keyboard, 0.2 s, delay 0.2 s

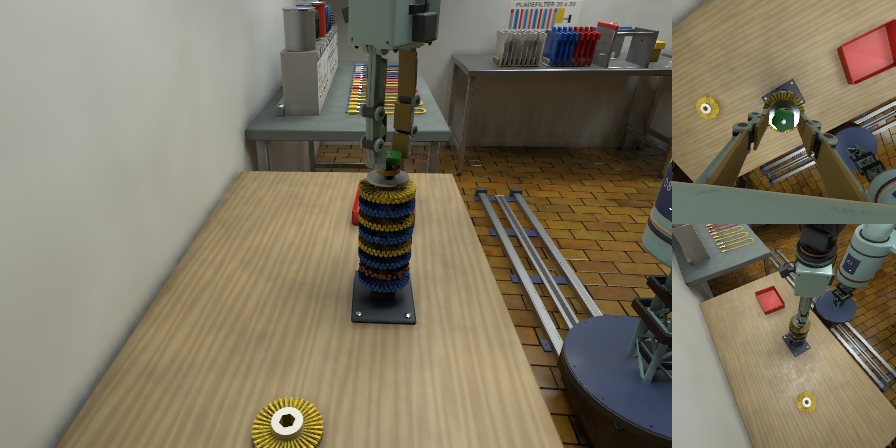R 84 249 701, 0 100 0, 67 0 74, 58. Camera 561, -1 49 87, 100 2 0

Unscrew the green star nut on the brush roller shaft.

> e18
